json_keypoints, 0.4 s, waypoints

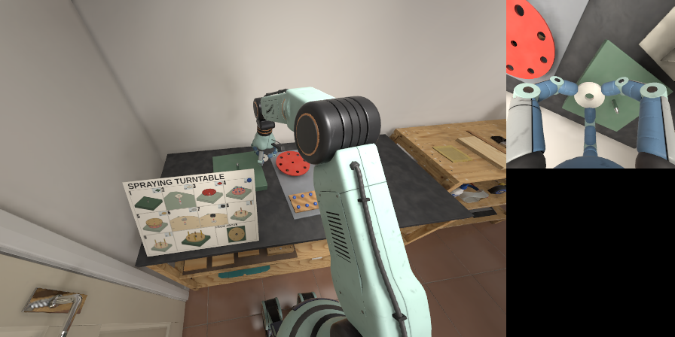R 589 75 145, 1 -1 -100, -11 99 -1, 38, tips 0 -29 133, 23 12 132, -23 12 133. Base. Camera 50 199 692, 66 -10 -74, -14 -99 0
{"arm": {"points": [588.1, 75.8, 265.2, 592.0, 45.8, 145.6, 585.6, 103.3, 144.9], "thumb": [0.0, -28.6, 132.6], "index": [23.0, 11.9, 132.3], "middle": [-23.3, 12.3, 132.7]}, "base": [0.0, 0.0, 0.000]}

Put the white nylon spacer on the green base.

{"arm": {"points": [623.7, 165.0, 264.2, 627.2, 142.6, 144.4, 621.5, 185.5, 144.0], "thumb": [0.0, -24.3, 130.9], "index": [15.7, 9.0, 129.0], "middle": [-16.0, 7.8, 128.8]}}
